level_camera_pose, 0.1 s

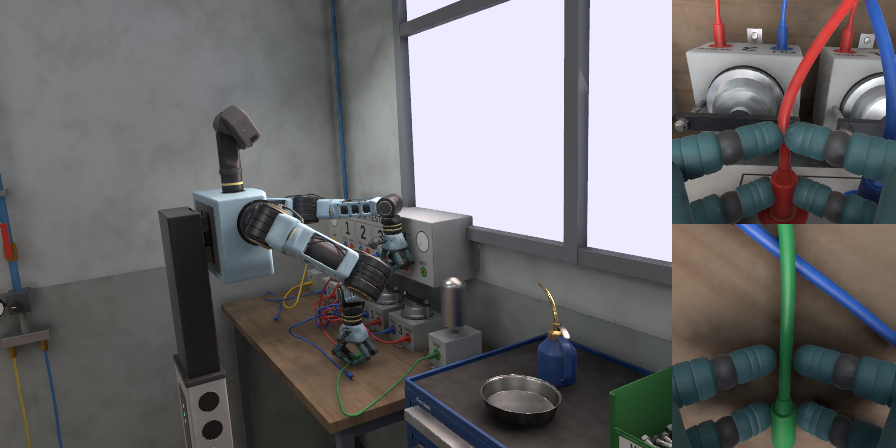R 7 683 1440, -1 100 -2, -88 0 48, 8, tips 19 -11 108, 19 12 108, -19 14 107, -19 -14 107. L 165 451 1597, 6 100 3, -47 0 88, 0, tips 19 8 108, 19 -8 108, -19 -12 107, -19 11 108. Base. Camera 674, -1 17 99, 100 7 0
R502671610499600498412500548008t500500500i500500500m500500500r500500500 L541613649506600503453500588000t500500500i500500500m500500500r500500500 B500500500

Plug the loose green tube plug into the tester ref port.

R502672610498600497412500548000t500504501i500496501m500502502r500498502 L543613650505600503453500588000t500484484i500523474m500522476r500477474
